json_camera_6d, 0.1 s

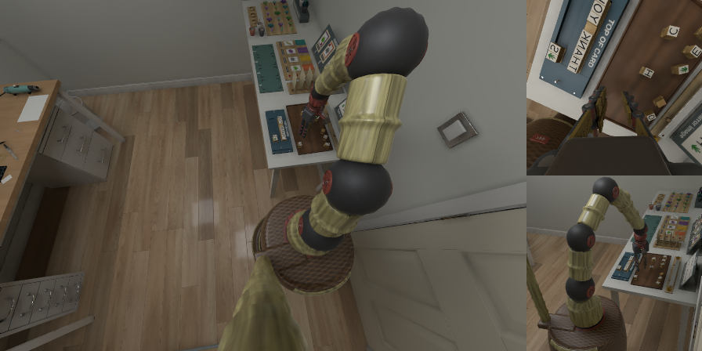R 225 -238 940, -1 36 93, 77 -59 24, 31. Base. Camera 869, 0 -37 -93
{"arm": {"position": [0.225, -0.238, 0.940], "rotation": [-0.641, -0.720, 0.268, 0.768, -0.595, 0.238], "gripper": 0.031}, "base": [0.000, 0.000, 0.000]}

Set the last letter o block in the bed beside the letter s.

{"arm": {"position": [0.279, -0.237, 0.944], "rotation": [-0.775, -0.588, 0.229, 0.631, -0.724, 0.277], "gripper": 0.031}, "base": [0.000, 0.000, 0.000]}
